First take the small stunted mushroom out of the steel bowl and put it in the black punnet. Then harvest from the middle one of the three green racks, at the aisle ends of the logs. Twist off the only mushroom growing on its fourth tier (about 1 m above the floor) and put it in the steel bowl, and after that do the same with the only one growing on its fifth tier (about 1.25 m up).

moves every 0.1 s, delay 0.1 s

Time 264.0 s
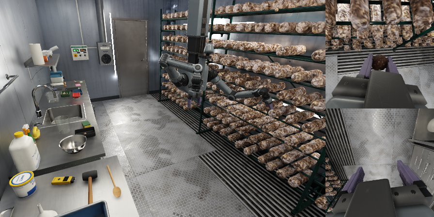C524 R567641583500600500417500444094e509560629 L777684666551585511522499402039e704673731

L486520492499498508500
L491512495499499505500
L496506497
L499502500500499501500
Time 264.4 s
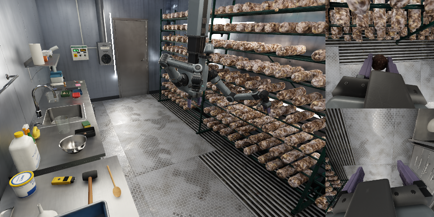C524 R567641583500600500417500444094e509560629 L772690664543590511524500403039e701675727

hold
hold
hold
B500497497
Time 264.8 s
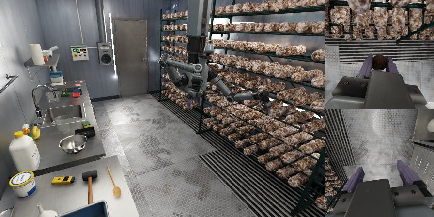C524 R567641583500600500417500445094e509560629 L772690664543590511525500403039e701674727

B501492493
B501487487
L499500498 B502482482
B502477477
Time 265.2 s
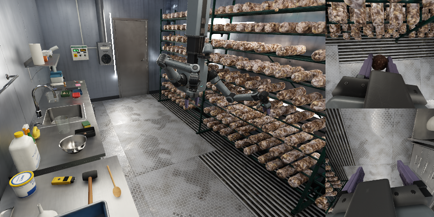C524 R558641580500600500415500448094e501560629 L766690654543590509521500402039e697674720

B502472473
B502467468
B503462463
B503458458
